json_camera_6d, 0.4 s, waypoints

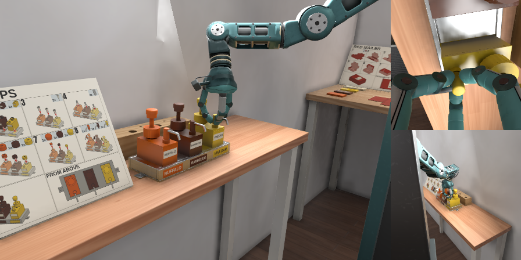R 60 -30 1059, -8 91 41, -19 -42 89, 8, tips 0 -11 149, 12 7 150, -11 6 150. Base. Camera 397, 4 -95 -30
{"arm": {"position": [0.060, -0.030, 1.059], "rotation": [-0.978, 0.007, -0.209, -0.193, -0.420, 0.887], "gripper": 0.008, "thumb": [0.000, -0.011, 0.149], "index": [0.012, 0.007, 0.150], "middle": [-0.011, 0.006, 0.150]}, "base": [0.000, 0.000, 0.000]}

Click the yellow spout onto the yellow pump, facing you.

{"arm": {"position": [0.060, -0.031, 1.059], "rotation": [-0.979, 0.019, -0.205, -0.194, -0.419, 0.887], "gripper": 0.010, "thumb": [0.000, -0.012, 0.149], "index": [0.013, 0.007, 0.151], "middle": [-0.011, 0.006, 0.151]}, "base": [0.000, 0.000, 0.000]}
